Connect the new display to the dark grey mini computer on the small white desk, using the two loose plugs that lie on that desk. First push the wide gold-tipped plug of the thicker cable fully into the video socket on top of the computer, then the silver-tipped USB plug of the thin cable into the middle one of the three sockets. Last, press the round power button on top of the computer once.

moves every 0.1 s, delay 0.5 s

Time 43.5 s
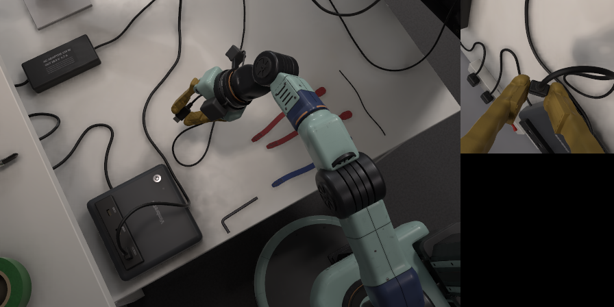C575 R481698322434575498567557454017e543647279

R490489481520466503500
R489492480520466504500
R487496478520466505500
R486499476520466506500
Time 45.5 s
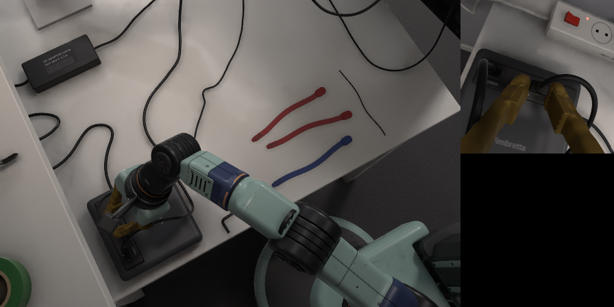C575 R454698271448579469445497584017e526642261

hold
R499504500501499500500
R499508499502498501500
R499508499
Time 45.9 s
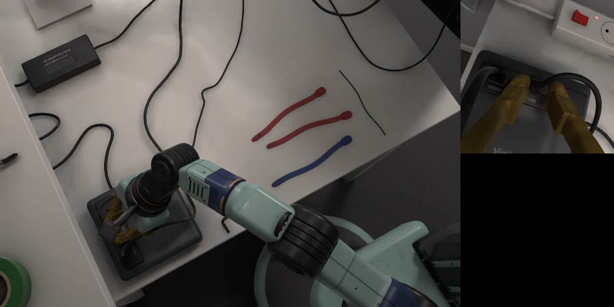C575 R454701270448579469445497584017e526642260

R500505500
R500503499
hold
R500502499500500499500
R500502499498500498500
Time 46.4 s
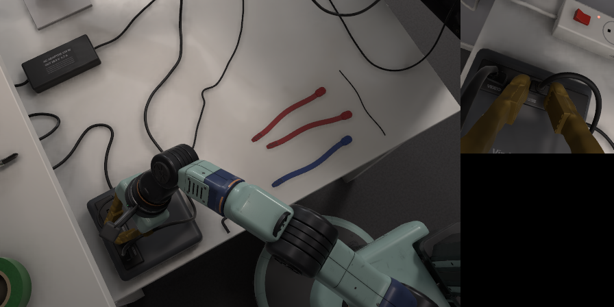C575 R454703269448580469444496583017e525643260

R500503499495500497500
R500504500493500496500
R499504500493500495500
R499505501494500496500
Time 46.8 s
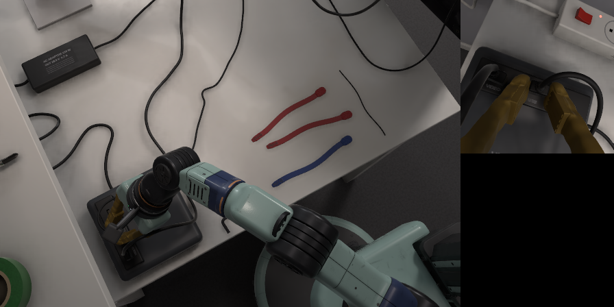C575 R453704269447579469444495583017e525643260

R499503500497500498500
hold
hold
R499505500
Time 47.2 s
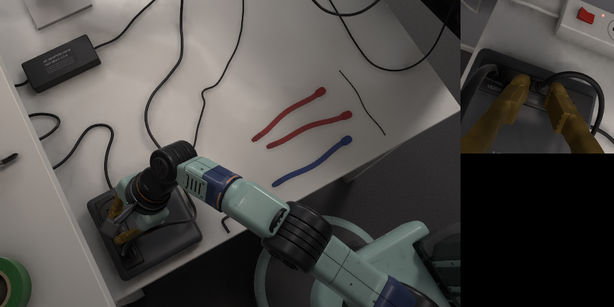C575 R453704270450579464444502583017e524647262

R499507500
R499509500
R499510500
hold
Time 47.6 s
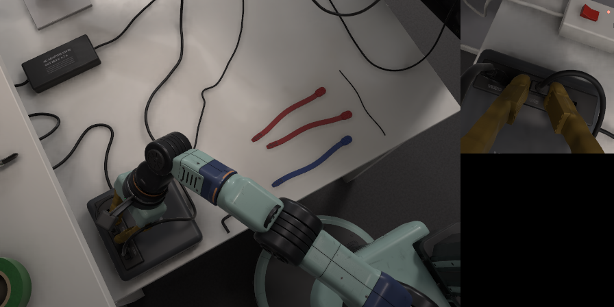C575 R453705270453578460444508582017e522652264

R499506500500500499500
R499503500
R499500500
R499499500
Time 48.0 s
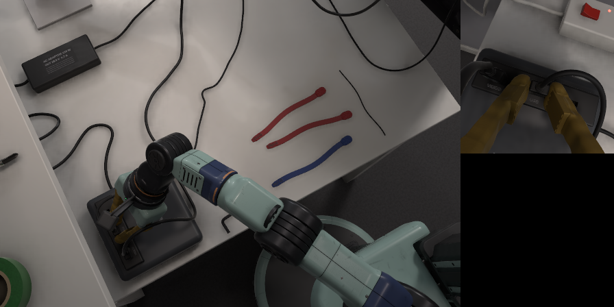C575 R453706270452578460444508582017e522653264

hold
hold
R500499500500500500512
hold
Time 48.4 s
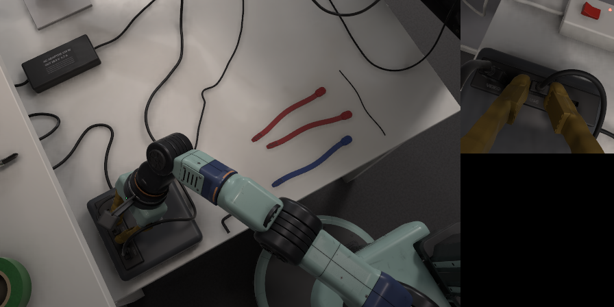C575 R453706270452578460444508582017e522653264

hold
hold
hold
hold
R501497501
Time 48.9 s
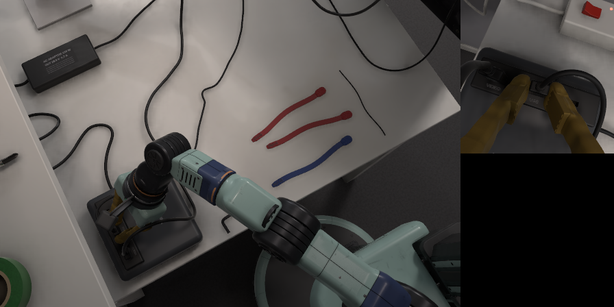C575 R453706270453579460444509582017e522653264

R504492504
R509486507
R512480510
R513475512
R513473511
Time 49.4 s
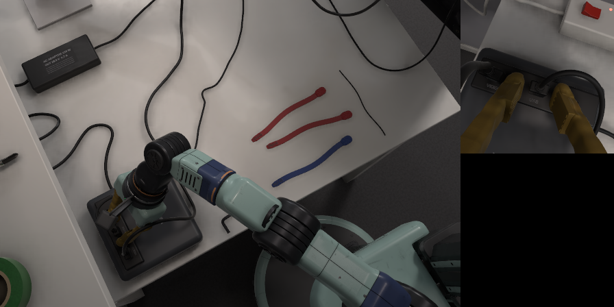C575 R453706270453579460444509582029e522653264

R511476509500500500500
R509480507
R506486505
R503493502
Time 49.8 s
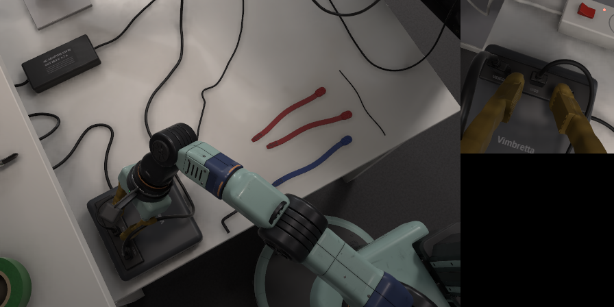C575 R456700273453579460444509582029e524650265

R501499500
hold
hold
R501502510502503501500
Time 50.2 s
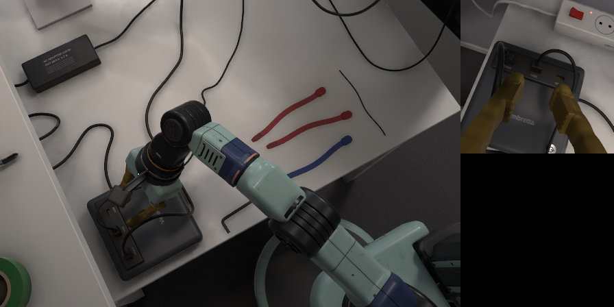C575 R461690277453579460444508583029e527647267

R502504520504507502500
R503506529506510503500
R503508535508512504500
R503516536508512504500
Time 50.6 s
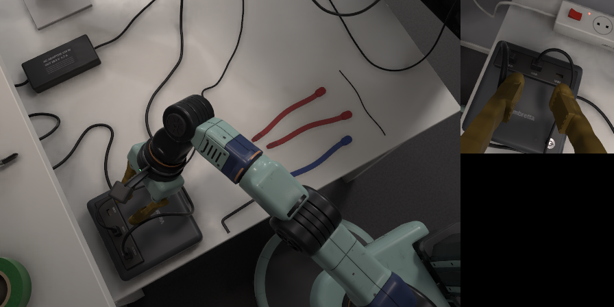C575 R462688277453579460444508582029e528647267

R503524534507511503500
R502527528505509502500
R502526521504507502500
R501522512
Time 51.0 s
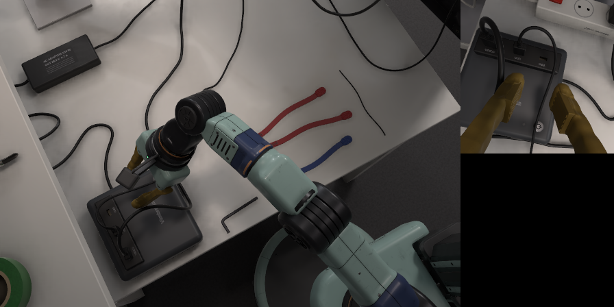C575 R463690287447579470453501588029e530644268

R501517505502502500500
R500509502
R500503501
hold
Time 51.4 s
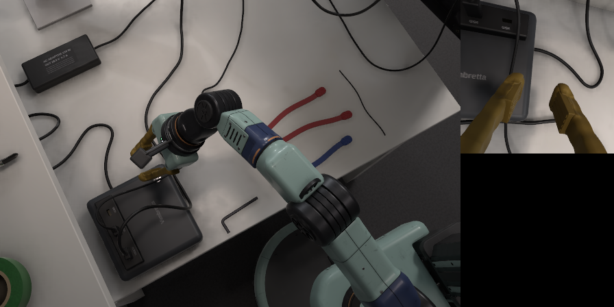C575 R464700299440578485466492594029e533644270

hold
R501504498
R501508497
R501507497
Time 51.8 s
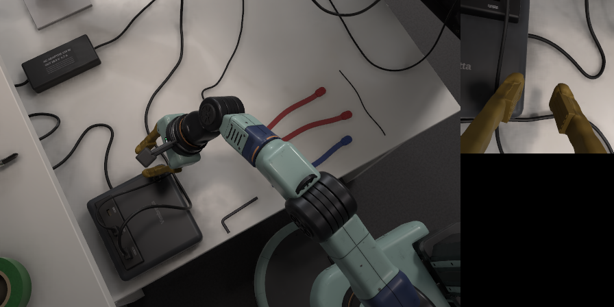C575 R465706302439578488469490594029e533646271

R502504496
R503501495
R504500493
R504500492
R504500493
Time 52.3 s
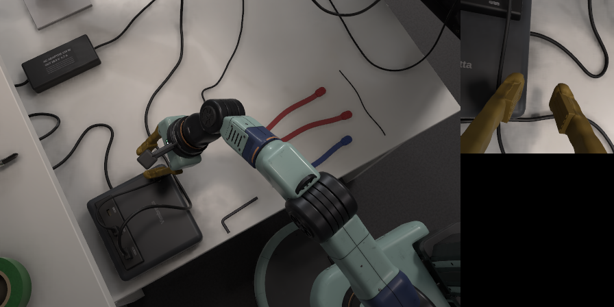C575 R465708301439578488469490594029e533646271

R500500500
R496499507
hold
R499500503
